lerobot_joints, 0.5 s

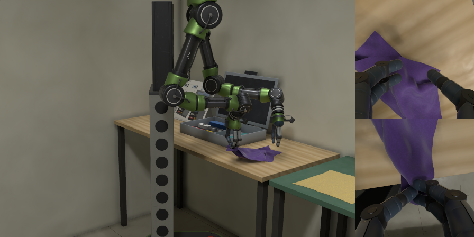R joints -12 -30 117 38 -100 73, 226 -120 94, 0 1 -100, 52 -85 -1, 0, tips 0 -6 144, 12 6 146, -12 4 145. L joints -25 8 82 38 -75 108, 467 -34 86, 0 0 -100, -3 -100 0, 36, tips 0 27 145, 12 -26 147, -12 -27 147. Torso joints 774. Base. Camera -64 -2204 712, 1 97 -23, 100 -1 0
{"right_j1.pos": -12.1, "right_j2.pos": -29.8, "right_j3.pos": 117.0, "right_j4.pos": 38.3, "right_j5.pos": -99.9, "right_j6.pos": 73.2, "right_grip.pos": 0, "right_thumb_x.pos": 0.0, "right_thumb_y.pos": -5.5, "right_thumb_z.pos": 144.4, "right_index_x.pos": 11.5, "right_index_y.pos": 5.9, "right_index_z.pos": 146.1, "right_middle_x.pos": -11.5, "right_middle_y.pos": 3.7, "right_middle_z.pos": 145.4, "left_j1.pos": -25.3, "left_j2.pos": 7.7, "left_j3.pos": 81.9, "left_j4.pos": 37.7, "left_j5.pos": -74.9, "left_j6.pos": 108.2, "left_grip.pos": 29, "left_thumb_x.pos": 0.0, "left_thumb_y.pos": 26.9, "left_thumb_z.pos": 145.5, "left_index_x.pos": 11.5, "left_index_y.pos": -26.3, "left_index_z.pos": 146.8, "left_middle_x.pos": -11.5, "left_middle_y.pos": -26.6, "left_middle_z.pos": 146.6, "t1.pos": 774.4, "forward.pos": 0.0, "left.pos": 0.0, "turn_left.pos": 0.0}

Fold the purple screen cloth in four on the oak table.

{"right_j1.pos": -12.1, "right_j2.pos": -29.8, "right_j3.pos": 117.0, "right_j4.pos": 38.3, "right_j5.pos": -100.0, "right_j6.pos": 73.1, "right_grip.pos": 0, "right_thumb_x.pos": 0.0, "right_thumb_y.pos": 19.3, "right_thumb_z.pos": 129.4, "right_index_x.pos": 11.5, "right_index_y.pos": -14.6, "right_index_z.pos": 135.3, "right_middle_x.pos": -11.5, "right_middle_y.pos": -15.1, "right_middle_z.pos": 134.9, "left_j1.pos": -30.5, "left_j2.pos": 8.2, "left_j3.pos": 79.8, "left_j4.pos": 31.0, "left_j5.pos": -74.1, "left_j6.pos": 110.6, "left_grip.pos": 29, "left_thumb_x.pos": 0.0, "left_thumb_y.pos": 27.6, "left_thumb_z.pos": 145.4, "left_index_x.pos": 11.5, "left_index_y.pos": -27.1, "left_index_z.pos": 147.2, "left_middle_x.pos": -11.5, "left_middle_y.pos": -26.4, "left_middle_z.pos": 146.5, "t1.pos": 774.4, "forward.pos": 0.0, "left.pos": 0.0, "turn_left.pos": 0.0}
